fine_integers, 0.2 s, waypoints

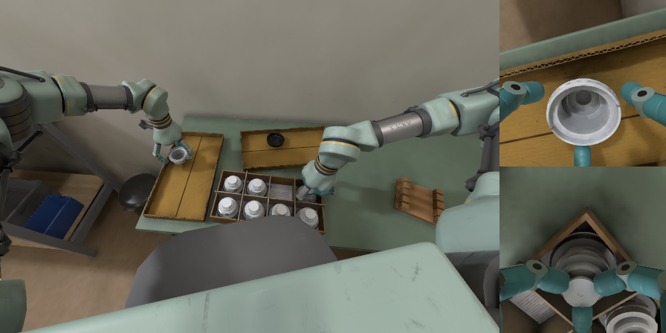R 340 -256 52, 5 2 -100, -100 0 -5, 23, tips 0 -21 130, 16 9 129, -16 9 129. L 582 168 54, 1 1 -100, 100 0 1, 78, tips 0 47 146, 41 -24 146, -41 -24 146. Base. Camera 98 -15 590, 57 -11 -81, -19 -98 0
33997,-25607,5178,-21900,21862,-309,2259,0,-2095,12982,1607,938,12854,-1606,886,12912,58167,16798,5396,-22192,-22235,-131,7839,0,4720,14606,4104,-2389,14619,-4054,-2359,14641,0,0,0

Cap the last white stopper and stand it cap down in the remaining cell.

34031,-25643,5075,-21901,21863,-308,745,0,-943,12237,108,38,11754,-51,34,11800,58163,16798,5367,-22184,-22236,-127,7505,0,4331,14607,3769,-2193,14621,-3714,-2168,14643,-2,5,2
